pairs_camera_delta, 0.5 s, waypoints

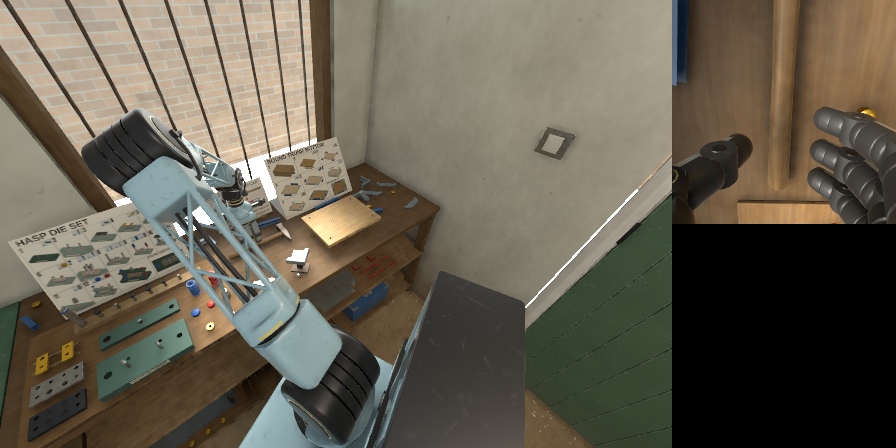R -369 53 1070, 1 74 67, 59 54 -60, 50, tips 0 -40 176, 30 33 178, 0 33 178, -30 34 178. Base. Head -61 42. Camera 845, 0 -74 -67

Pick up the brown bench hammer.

position x=+0 y=+8 z=+8 rotation rx=+0.1 ry=-0.5 rz=+0.0 grip=-4 thumb thumb_x=+0 thumb_y=+4 thumb_z=+0 index index_x=+0 index_y=+0 index_z=+0 middle middle_x=+0 middle_y=+0 middle_z=+0 ring ring_x=+0 ring_y=+0 ring_z=+0
